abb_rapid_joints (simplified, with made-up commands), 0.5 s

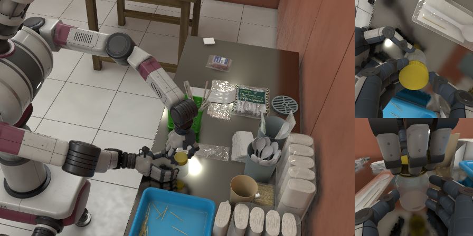R joints 89 0 40 85 -9 82 49, 665 23 36, 98 16 -10, 16 -99 1, 43, tips 0 -33 145, 23 34 147, 0 29 146, -23 26 146. L joints 105 -3 55 43 -58 -72 -119, 686 29 94, 1 0 -100, 93 37 1, 44, tips 0 31 144, 23 -17 146, 0 -30 146, -23 -21 147. Torso joints 182. Camera 802 -919 1272, -10 69 -72, 98 19 5
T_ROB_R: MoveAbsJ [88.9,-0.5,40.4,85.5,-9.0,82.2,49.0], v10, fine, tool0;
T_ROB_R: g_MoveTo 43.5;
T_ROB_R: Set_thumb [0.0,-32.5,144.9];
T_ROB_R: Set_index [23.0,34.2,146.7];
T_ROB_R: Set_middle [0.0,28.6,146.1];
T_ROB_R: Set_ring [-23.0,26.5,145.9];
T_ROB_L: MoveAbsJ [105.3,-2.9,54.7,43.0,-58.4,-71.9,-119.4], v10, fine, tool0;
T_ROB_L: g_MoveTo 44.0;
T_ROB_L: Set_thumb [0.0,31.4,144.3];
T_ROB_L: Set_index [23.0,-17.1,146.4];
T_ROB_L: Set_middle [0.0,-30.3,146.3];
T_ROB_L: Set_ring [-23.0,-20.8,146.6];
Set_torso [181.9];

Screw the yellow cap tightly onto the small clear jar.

T_ROB_R: MoveAbsJ [89.0,-0.4,40.3,85.1,-9.4,81.5,49.4], v10, fine, tool0;
T_ROB_R: g_MoveTo 45.9;
T_ROB_R: Set_thumb [0.0,-34.8,145.2];
T_ROB_R: Set_index [23.0,35.7,146.9];
T_ROB_R: Set_middle [0.0,30.5,146.2];
T_ROB_R: Set_ring [-23.0,28.1,145.9];
T_ROB_L: MoveAbsJ [105.1,-2.9,54.9,42.9,-58.1,-72.2,-119.7], v10, fine, tool0;
T_ROB_L: g_MoveTo 28.9;
T_ROB_L: Set_thumb [0.0,8.7,137.3];
T_ROB_L: Set_index [23.0,-8.8,143.8];
T_ROB_L: Set_middle [0.0,-17.9,143.5];
T_ROB_L: Set_ring [-23.0,-5.9,141.8];
